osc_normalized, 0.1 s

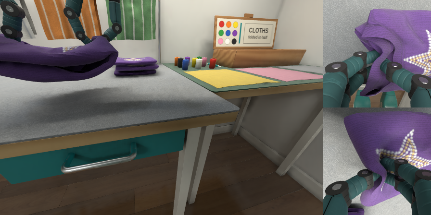R 493 34 894, -4 20 -98, -16 96 21, 0, tips 0 -2 145, 12 12 145, -12 13 146. L 469 178 895, 5 -21 -98, 17 -96 21, 0, tips 0 10 145, 12 -4 146, -12 -4 147. Base. Head -15 28. Camera 178 -24 890, 85 -23 -47, -26 -97 0

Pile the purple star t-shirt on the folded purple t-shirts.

[0.000, 0.000, 0.000, 0.000, 0.000, 0.000, 1.00, 0.000, 0.000, 0.000, 0.000, 0.000, 0.000, 0.000, 0.000, 0.000, 0.000, 0.000, 0.000, 0.000, 0.000, 0.000, 1.00, 0.000, 0.000, 0.000, 0.000, 0.000, 0.000, 0.000, 0.000, 0.000, 0.000, -0.062, 0.000, 0.000, 0.000]
